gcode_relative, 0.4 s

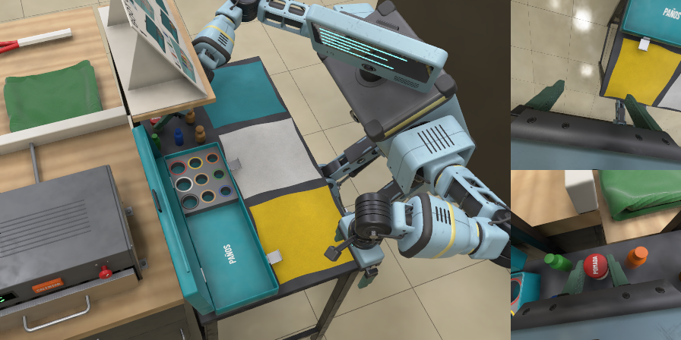R 704 -250 49, 70 1 -71, 2 -100 0, 39. L 406 439 229, 0 0 -100, 0 -100 0, 110. Base. Camera 819 783 1278, -23 -51 -83, -94 35 5

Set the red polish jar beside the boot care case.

T1 G91 G1 X-11.8 Y0.7 Z34.2 A0.0 B0.0 C0.0 S37.7
